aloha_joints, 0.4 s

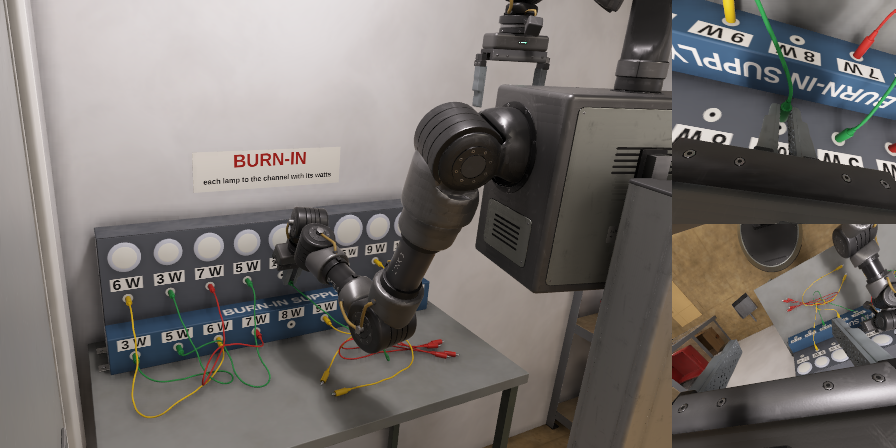R joints 154 -2 -98 103 -56 58 -150, 315 48 634, 0 0 -100, 0 100 0, 110. L joints 17 4 23 97 -22 -85 12, 586 415 159, 48 12 -87, -24 97 0, 12. Torso joints 924. Base. Camera -603 600 712, 92 -23 -32, -23 -97 5
[0.303, 0.072, 0.398, 1.700, -0.381, -1.486, 0.217, 0.11, 2.680, -0.039, -1.704, 1.799, -0.980, 1.016, -2.622, 1.00, 0.924, 0.000, 0.000, 0.000]

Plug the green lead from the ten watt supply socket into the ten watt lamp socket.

[0.322, 0.082, 0.391, 1.665, -0.381, -1.473, 0.213, 0.00, 2.679, -0.040, -1.706, 1.796, -0.980, 1.017, -2.625, 1.00, 0.924, 0.000, 0.000, 0.000]
